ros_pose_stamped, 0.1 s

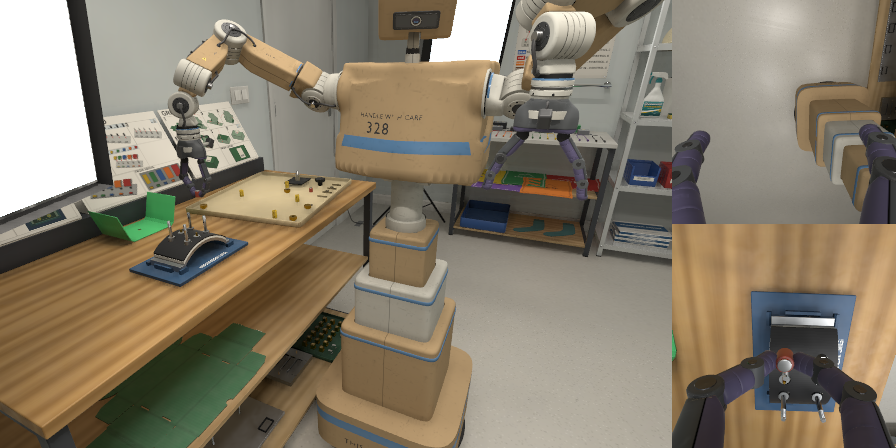R 363 -500 165, 0 0 -100, 0 100 0, 10, tips 0 -13 146, 0 14 146. L 389 332 285, 0 0 -100, 0 -100 0, 126, tips 0 75 146, 0 -74 147. Base. Camera 1114 316 485, -82 -42 -38, -45 89 -2
right_pose: {position: {x: 0.3631, y: -0.5001, z: 0.1651}, orientation: {x: -0.002, y: 1.000, z: -0.001, w: 0.001}}
right_gripper: {position: 0.0099}
right_thumb: {thumb_x: 0.0000, thumb_y: -0.0129, thumb_z: 0.1455}
right_index: {index_x: 0.0000, index_y: 0.0135, index_z: 0.1459}
left_pose: {position: {x: 0.3885, y: 0.3316, z: 0.2853}, orientation: {x: 1.000, y: 0.000, z: -0.002, w: 0.000}}
left_gripper: {position: 0.1261}
left_thumb: {thumb_x: 0.0000, thumb_y: 0.0746, thumb_z: 0.1460}
left_index: {index_x: 0.0000, index_y: -0.0740, index_z: 0.1466}
base: {forward: 0.0000, left: 0.0000, turn_left: 0.000}

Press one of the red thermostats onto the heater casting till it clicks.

right_pose: {position: {x: 0.3625, y: -0.5004, z: 0.1653}, orientation: {x: -0.002, y: 1.000, z: -0.001, w: 0.001}}
right_gripper: {position: 0.0000}
right_thumb: {thumb_x: 0.0000, thumb_y: -0.0005, thumb_z: 0.1399}
right_index: {index_x: 0.0000, index_y: -0.0049, index_z: 0.1381}
left_pose: {position: {x: 0.3879, y: 0.3313, z: 0.2858}, orientation: {x: 1.000, y: 0.000, z: -0.001, w: 0.000}}
base: {forward: 0.0286, left: 0.0000, turn_left: 0.001}
